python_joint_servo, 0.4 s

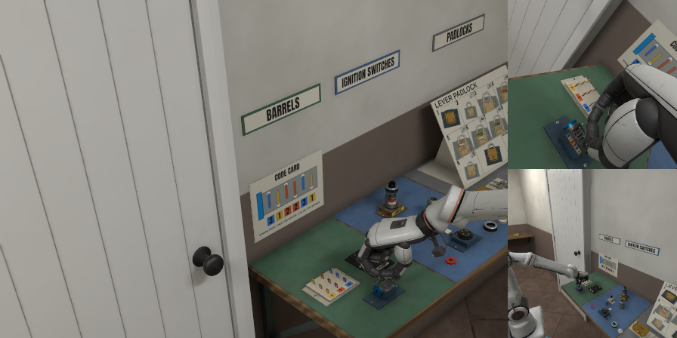R joints -1 -9 129 47 40 -94, 540 134 57, 14 11 -98, 73 65 18, 0, tips 24 57 154, 27 75 157, 9 62 97, -14 58 86, -31 57 78. Torso joints 338. Base. Camera -526 939 1144, 79 -36 -49, -45 -89 -8
arm.servo_j([-0.009, -0.152, 2.251, 0.822, 0.693, -1.633])
arm.gripper.move(0.000)
arm.move_thumb(0.024, 0.057, 0.154)
arm.move_index(0.027, 0.075, 0.157)
arm.move_middle(0.009, 0.062, 0.097)
arm.move_ring(-0.014, 0.058, 0.086)
arm.move_little(-0.031, 0.057, 0.078)
torso.move(0.338)
base.move(0.000, 0.000, 0.000)

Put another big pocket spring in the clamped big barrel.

arm.servo_j([-0.019, -0.149, 2.273, 0.851, 0.693, -1.669])
arm.move_thumb(0.024, 0.059, 0.153)
arm.move_index(0.028, 0.073, 0.155)
arm.move_ring(-0.014, 0.058, 0.087)
arm.move_little(-0.030, 0.057, 0.078)
